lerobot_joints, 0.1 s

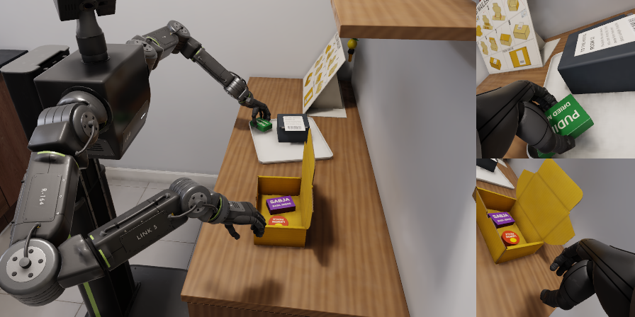R joints 12 68 -22 131 53 -52 20, 449 -226 163, 14 9 -99, 85 49 17, 30, tips 12 18 104, 17 60 105, 3 61 105, -10 61 102, -23 62 92. L joints 61 89 -100 98 31 -30 100, 429 534 35, 14 -15 -98, -73 -68 0, 46, tips 14 -10 105, 18 -69 105, 4 -68 105, -10 -68 102, -23 -67 91. Torso joints 752. Base. Camera 526 -858 801, -12 82 -56, 99 13 -2
{"right_j1.pos": 12.2, "right_j2.pos": 67.8, "right_j3.pos": -22.3, "right_j4.pos": 130.6, "right_j5.pos": 53.3, "right_j6.pos": -52.5, "right_j7.pos": 20.1, "right_grip.pos": 38, "right_thumb_x.pos": 12.1, "right_thumb_y.pos": 17.7, "right_thumb_z.pos": 104.1, "right_index_x.pos": 17.4, "right_index_y.pos": 60.3, "right_index_z.pos": 105.1, "right_middle_x.pos": 3.0, "right_middle_y.pos": 60.9, "right_middle_z.pos": 104.9, "right_ring_x.pos": -10.2, "right_ring_y.pos": 61.4, "right_ring_z.pos": 102.2, "right_little_x.pos": -22.5, "right_little_y.pos": 62.2, "right_little_z.pos": 91.8, "left_j1.pos": 60.9, "left_j2.pos": 89.0, "left_j3.pos": -100.2, "left_j4.pos": 97.6, "left_j5.pos": 30.8, "left_j6.pos": -29.6, "left_j7.pos": 99.8, "left_grip.pos": 57, "left_thumb_x.pos": 13.9, "left_thumb_y.pos": -10.0, "left_thumb_z.pos": 104.7, "left_index_x.pos": 17.6, "left_index_y.pos": -68.8, "left_index_z.pos": 105.2, "left_middle_x.pos": 3.6, "left_middle_y.pos": -68.4, "left_middle_z.pos": 105.2, "left_ring_x.pos": -10.4, "left_ring_y.pos": -67.8, "left_ring_z.pos": 102.1, "left_little_x.pos": -23.2, "left_little_y.pos": -66.6, "left_little_z.pos": 91.3, "t1.pos": 751.5, "forward.pos": 0.0, "left.pos": 0.0, "turn_left.pos": 0.0}

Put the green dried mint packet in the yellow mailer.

{"right_j1.pos": 12.2, "right_j2.pos": 67.8, "right_j3.pos": -22.3, "right_j4.pos": 130.6, "right_j5.pos": 53.3, "right_j6.pos": -52.4, "right_j7.pos": 20.2, "right_grip.pos": 38, "right_thumb_x.pos": 12.1, "right_thumb_y.pos": 17.8, "right_thumb_z.pos": 104.1, "right_index_x.pos": 17.4, "right_index_y.pos": 59.9, "right_index_z.pos": 105.1, "right_middle_x.pos": 3.0, "right_middle_y.pos": 61.0, "right_middle_z.pos": 104.9, "right_ring_x.pos": -10.1, "right_ring_y.pos": 60.6, "right_ring_z.pos": 102.1, "right_little_x.pos": -22.6, "right_little_y.pos": 62.4, "right_little_z.pos": 91.8, "left_j1.pos": 64.0, "left_j2.pos": 94.1, "left_j3.pos": -95.5, "left_j4.pos": 103.4, "left_j5.pos": 40.8, "left_j6.pos": -34.8, "left_j7.pos": 88.8, "left_grip.pos": 39, "left_thumb_x.pos": 14.2, "left_thumb_y.pos": -32.5, "left_thumb_z.pos": 100.6, "left_index_x.pos": 17.5, "left_index_y.pos": -55.6, "left_index_z.pos": 103.5, "left_middle_x.pos": 3.7, "left_middle_y.pos": -61.6, "left_middle_z.pos": 104.1, "left_ring_x.pos": -10.3, "left_ring_y.pos": -64.7, "left_ring_z.pos": 102.0, "left_little_x.pos": -23.1, "left_little_y.pos": -63.9, "left_little_z.pos": 91.3, "t1.pos": 751.6, "forward.pos": 0.0, "left.pos": 0.0, "turn_left.pos": 0.0}
